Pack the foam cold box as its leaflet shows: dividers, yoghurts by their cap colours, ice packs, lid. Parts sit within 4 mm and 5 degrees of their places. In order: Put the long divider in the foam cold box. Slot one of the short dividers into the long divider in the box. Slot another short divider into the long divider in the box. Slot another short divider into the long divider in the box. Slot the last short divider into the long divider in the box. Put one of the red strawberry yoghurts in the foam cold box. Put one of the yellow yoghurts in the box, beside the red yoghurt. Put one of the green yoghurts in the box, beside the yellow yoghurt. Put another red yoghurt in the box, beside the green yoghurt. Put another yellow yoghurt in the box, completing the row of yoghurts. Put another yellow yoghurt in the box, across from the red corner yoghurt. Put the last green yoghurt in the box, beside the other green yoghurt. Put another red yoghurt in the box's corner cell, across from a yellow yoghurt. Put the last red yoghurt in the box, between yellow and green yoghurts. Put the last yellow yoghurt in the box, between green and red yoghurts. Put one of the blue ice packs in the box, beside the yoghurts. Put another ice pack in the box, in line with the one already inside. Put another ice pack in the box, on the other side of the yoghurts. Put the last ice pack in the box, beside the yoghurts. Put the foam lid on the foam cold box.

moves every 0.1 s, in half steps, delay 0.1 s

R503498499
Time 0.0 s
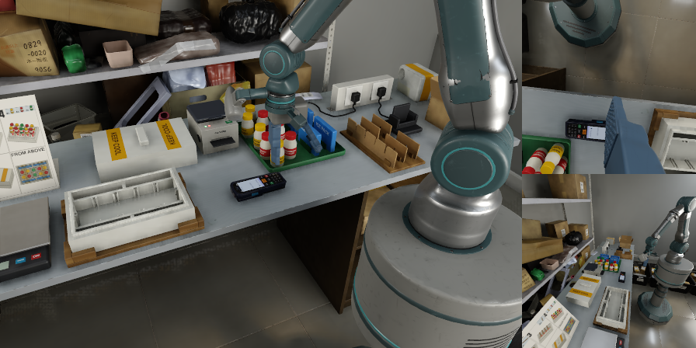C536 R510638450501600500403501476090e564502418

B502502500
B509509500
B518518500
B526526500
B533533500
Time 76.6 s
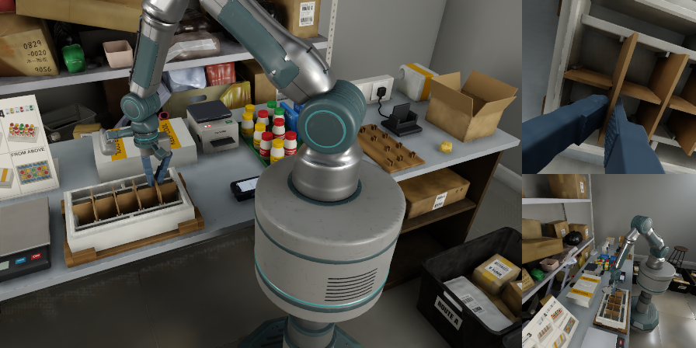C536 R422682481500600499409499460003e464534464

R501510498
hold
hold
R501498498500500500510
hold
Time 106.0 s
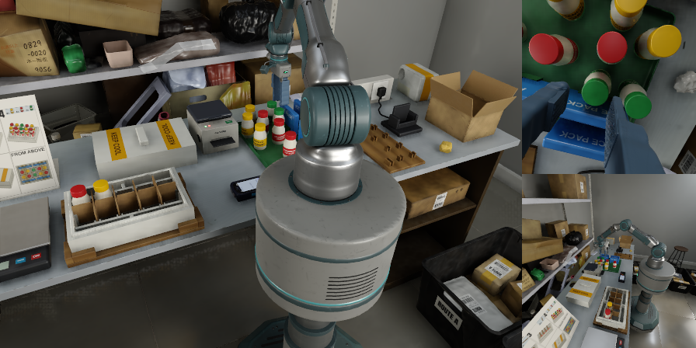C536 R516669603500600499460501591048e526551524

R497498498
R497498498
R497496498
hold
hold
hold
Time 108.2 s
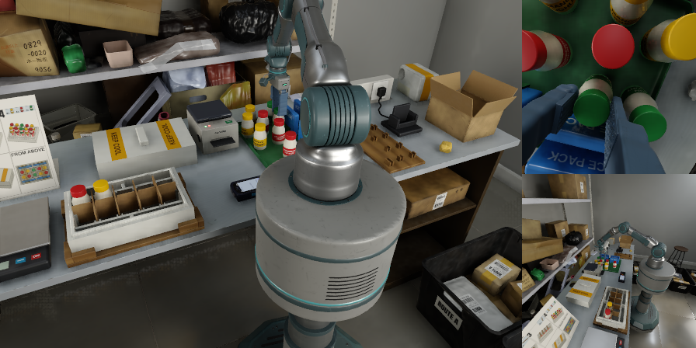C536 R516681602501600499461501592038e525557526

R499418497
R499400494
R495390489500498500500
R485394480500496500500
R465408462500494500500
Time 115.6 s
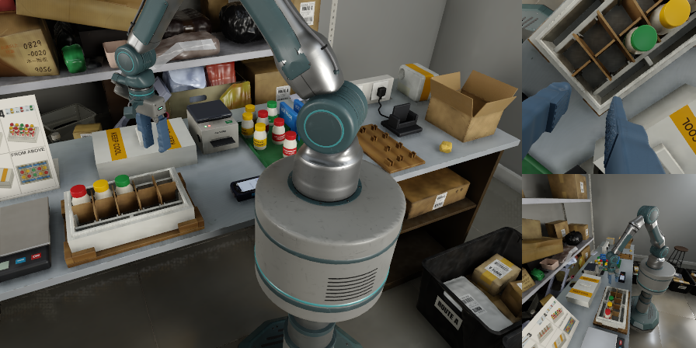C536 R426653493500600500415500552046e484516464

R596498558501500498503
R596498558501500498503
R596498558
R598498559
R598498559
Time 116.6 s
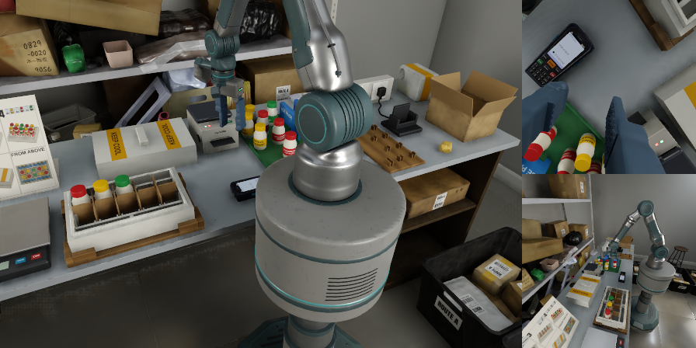C536 R477653525499600500415500552049e509510479

R598498559
R598500559
R596502558
R595508560
R593516559
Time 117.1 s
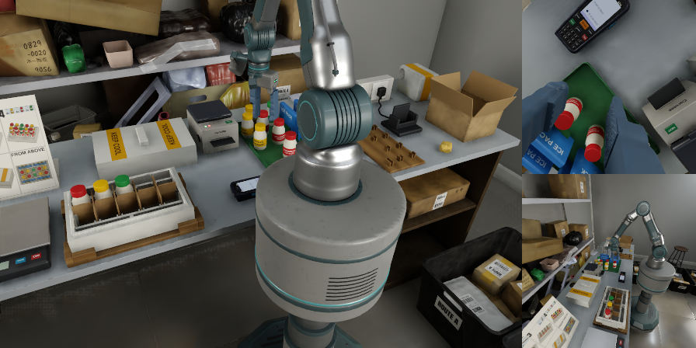C536 R503653541499600499415500552049e521513488

R587536554
R575554549
R551562532
R526558515
R508534506
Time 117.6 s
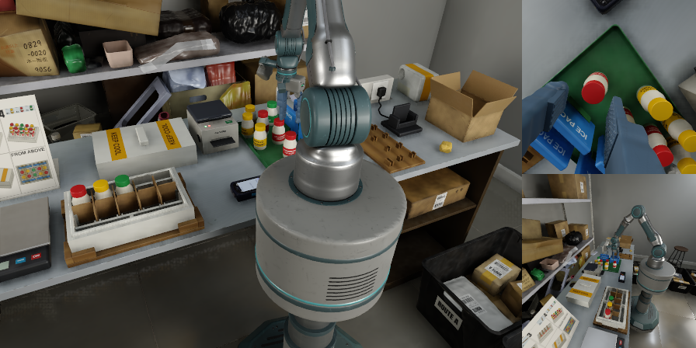C536 R521666553499600498415500552049e528522502

hold
R499498497
hold
hold
hold
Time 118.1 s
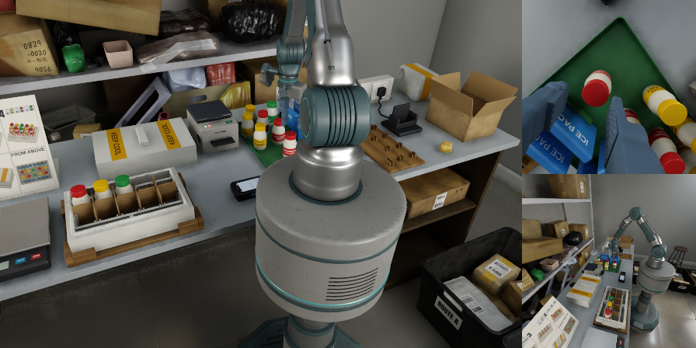C536 R522669553500600499415501552049e528523503

R498498499
R497498498
hold
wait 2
R500512500
R500526500
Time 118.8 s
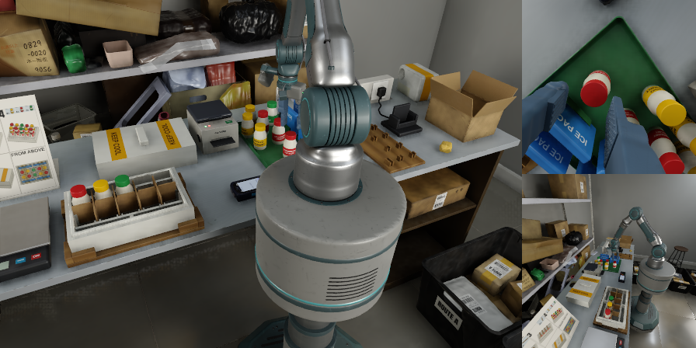C536 R521669553500600499415501552049e528524503

R501538498
R501540498
R501536498
R499528497502500501484
R502514497
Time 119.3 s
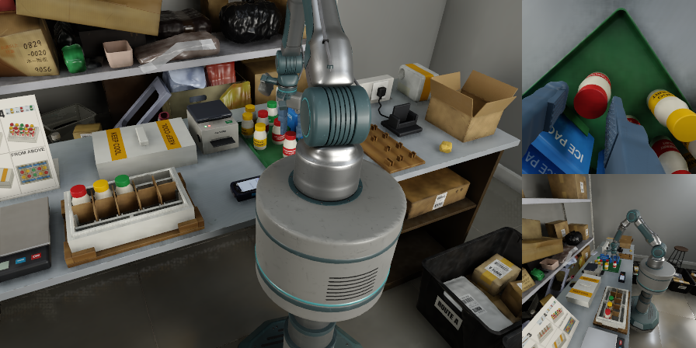C536 R522679553500600499415501552049e527530510

R503502495
hold
hold
R501498498
R501498498500500500492
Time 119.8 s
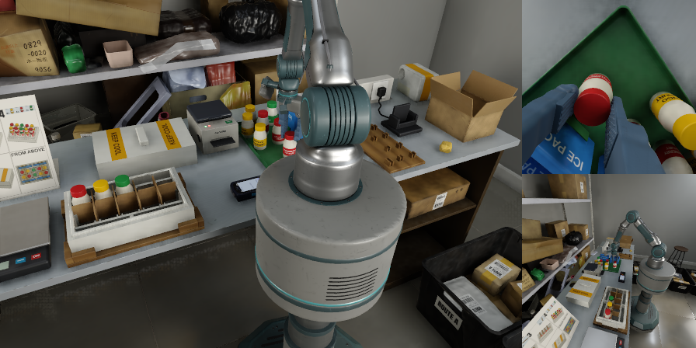C536 R522681553500600500415500552038e527530510

hold
hold
R499474497
R499448497
R498418496
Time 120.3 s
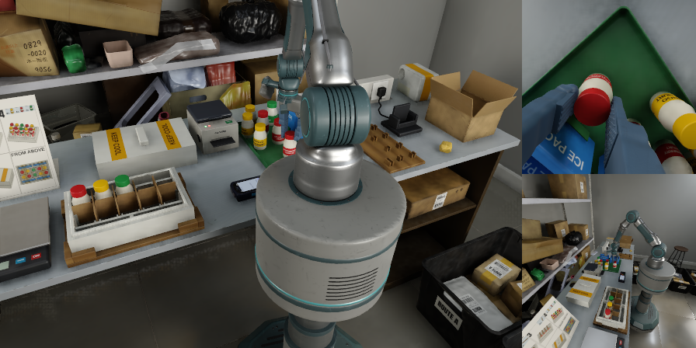C536 R522677553500600500415500553038e528527507

R496398495
R483390489
R467396477
R447412464
R429432452
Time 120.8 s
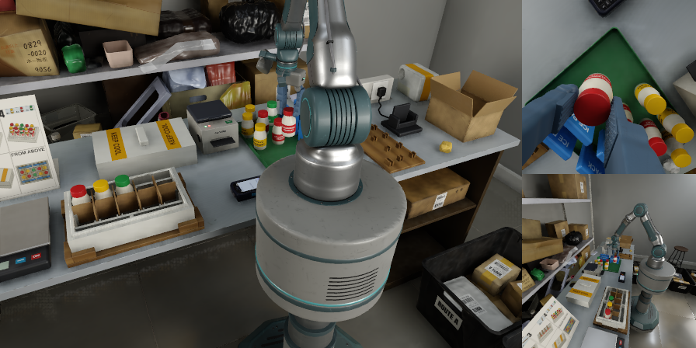C536 R517652550500600500415500552038e527512488

R415458444
R408478440
R405490437
R404496435
R404498435
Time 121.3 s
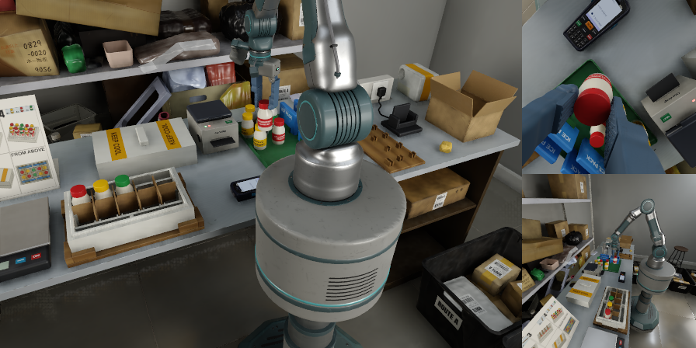C536 R494644535501600500415500553038e517507476

R406500436
R405498437
R405498437
R405498437
R406500436
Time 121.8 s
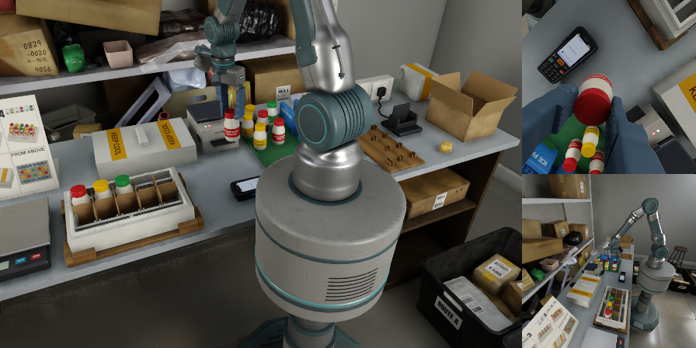C536 R468644518501600500415501552038e506507469

R406498436
R406498436
R406498436
R405500437
R406498436
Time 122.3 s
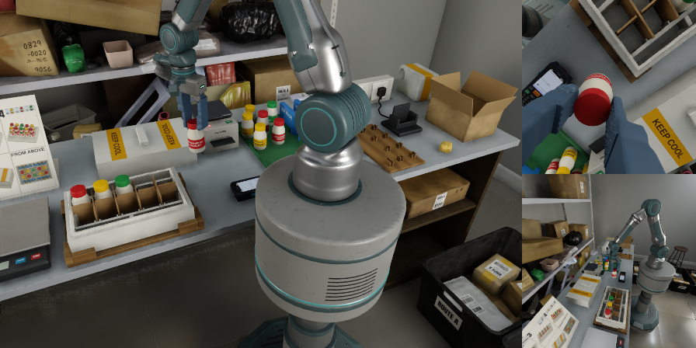C536 R442644501501600500415501552038e494510463

R406500436
R406500436
R409504438
R422510447499500504500
R441514459
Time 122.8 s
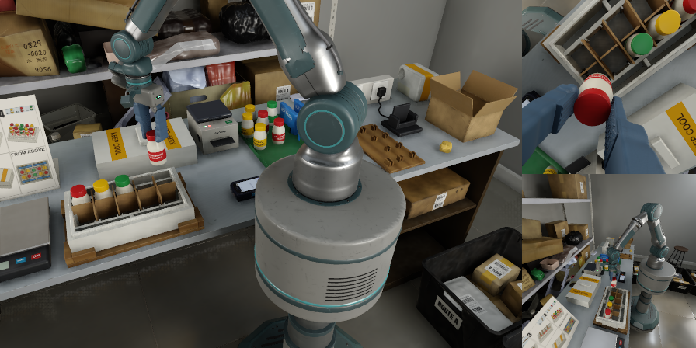C536 R417645485501600500415501552038e481516457

R467510477
hold
hold
hold
hold
